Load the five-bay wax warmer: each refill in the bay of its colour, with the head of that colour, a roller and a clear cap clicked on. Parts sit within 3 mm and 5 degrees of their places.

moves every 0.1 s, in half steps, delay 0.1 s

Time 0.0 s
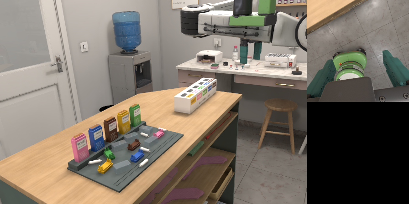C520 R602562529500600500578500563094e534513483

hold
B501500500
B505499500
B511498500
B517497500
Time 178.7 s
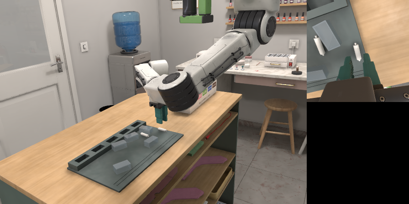C520 R502620509501600500565499576023e513559427

R500498500501500502500
R500498500
hold
R500504500
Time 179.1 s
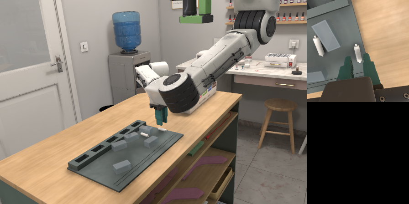C520 R502621509500600500565500576023e514559427

R500512500500498500500e498500501
R500524500
R500532500
R500532500
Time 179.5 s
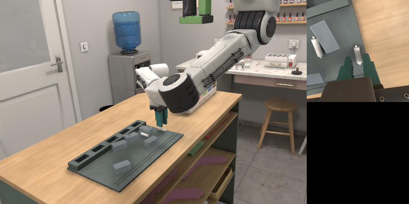C520 R502625509500600500564500577023e514561427

R500526500
R499514498
R499506498
hold
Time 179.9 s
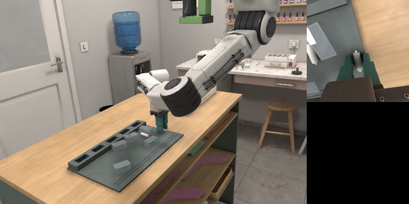C520 R502629509500600500564500577023e515562427

hold
R500498500500500500478
hold
hold
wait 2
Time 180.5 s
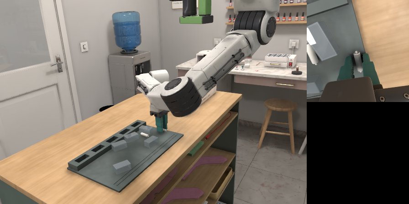C520 R502630508500600500564500577017e515562427

hold
hold
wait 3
R503484501
R503462503
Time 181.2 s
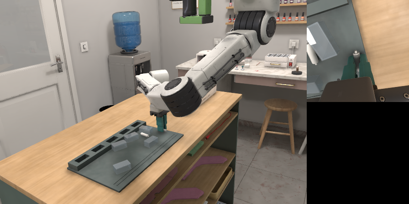C520 R502629508500600500564500577011e515562427

R505432509
R511412517
R519404533499502498500e462460529
R529408549499506498500e453460550
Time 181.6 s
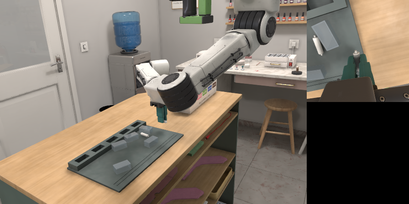C520 R503617510500600500564500577011e512558428

R537420565500518500500e449464568
R545432575500530500500e448468584
R548444582500538500500
R552456587500538500500e453460603
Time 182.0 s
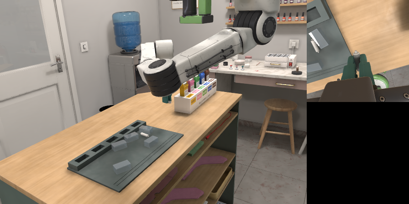C520 R510599523500600500573500568011e501550442

R554466591500538500500e457444612
R554474593500538500500e469458616
R555480595502538499500e484480617
R557484594502538499500e495488617
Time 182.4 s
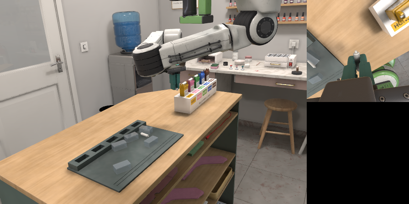C520 R521592542500600499589501545011e493540466

R557488594500538500500e502488619
R557490594500536500500e510488618
R556492597502536499500e520490614
R556492597502538499500e527488612
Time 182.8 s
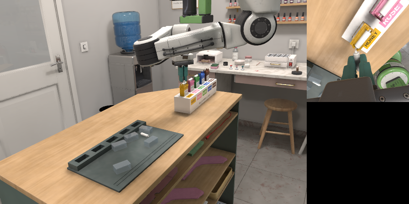C520 R533589562500600499598500519011e493538491

R555492595500538500500e531486606
R557492594502538499500e539486603
R557492594502538499500e546488600
R557492594503538501500e550486594
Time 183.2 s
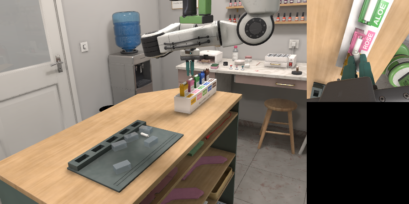C520 R545587583500600499600500491011e500535514

R556494597503536501500e559488593
R555496595502536499500e563490587
R554504593500536500500e567490582
R549512584501534502500e568496573
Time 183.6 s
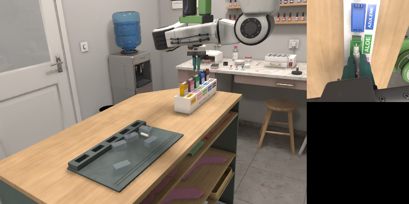C520 R558586606500600499592499461011e516532539

R535522559503526501500e551504549
R519526533502518499500
R505518513
hold
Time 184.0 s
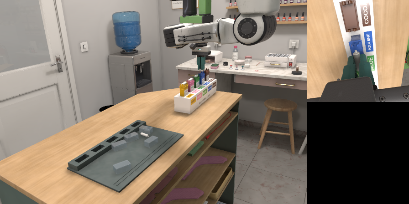C520 R565590616500600500584500446011e523532546

hold
hold
R499506498
R499510496500498500500
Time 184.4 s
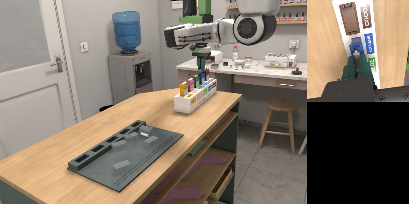C520 R565591617500600500584500446011e523533546

R497514497
R499512498
R500514500
R500518500
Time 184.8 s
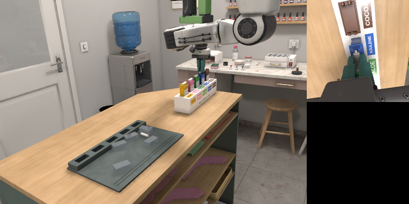C520 R565594617500600500584500446011e523535545

R500526500
R502532499
R502532499
R500530500
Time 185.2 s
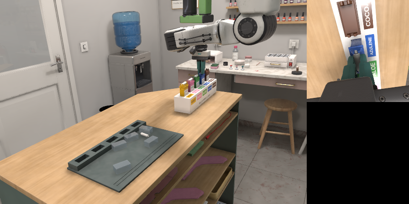C520 R565596617500600500585500447011e523536545

R499518498
R499506498
R500494500
R500484500e499484503
R500484500
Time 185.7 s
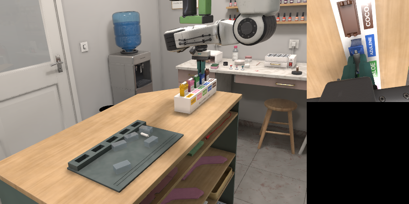C520 R565596617500600500584500446011e523536545

hold
hold
R500504500
R500510500500500500512
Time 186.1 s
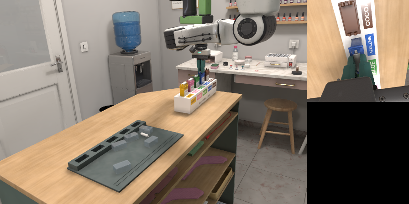C520 R565594617500600500584500446011e523534545

R502510499
hold
hold
hold
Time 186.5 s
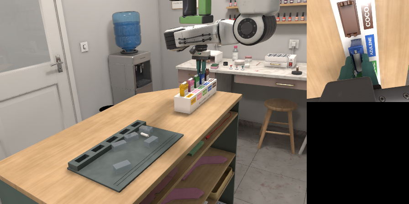C520 R565596617500600500584500446022e523535545

hold
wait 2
R497484497
R493468492500502500500
R479454472500508500500
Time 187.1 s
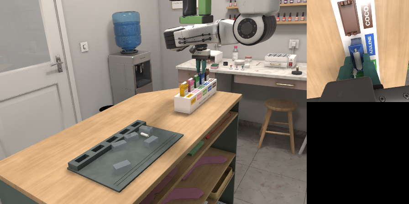C520 R564593616500600500584500446023e523535545

R461450446500516500518
R445462429500524500500e435478435
R439480418500530500500
R436496415498532501500
